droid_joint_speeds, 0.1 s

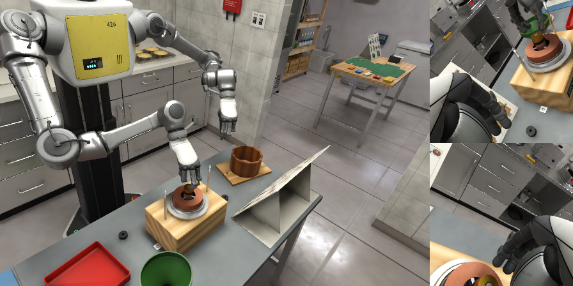R joints 48 18 -67 103 13 -102 92, 599 18 238, 0 0 -100, 97 -25 0, 38, tips 14 24 134, 26 78 135, 7 78 135, -11 44 71. L joints 7 61 -24 133 48 -63 18, 499 297 265, 0 0 -100, -82 57 0, 25, tips 15 -30 134, 25 -71 135, 7 -71 135, -11 -44 71. Torso joints 888. Base. Camera 1099 -468 865, -53 64 -56, 72 69 10

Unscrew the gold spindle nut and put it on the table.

[-0.01, 0.03, 0.01, 0.02, 0.00, 0.01, -0.01, 0.64, 0.000, 0.000, 0.000, 0.000, 0.000, 0.000, 0.000, 0.000, 0.000, 0.000, 0.000, 0.000, 0.01, -0.01, -0.01, 0.00, -0.01, -0.01, 0.01, 0.75, 0.000, 0.000, 0.000, 0.000, 0.000, 0.000, 0.000, 0.000, 0.000, 0.000, 0.000, 0.000, 0.000, 0.000, 0.000, 0.00]
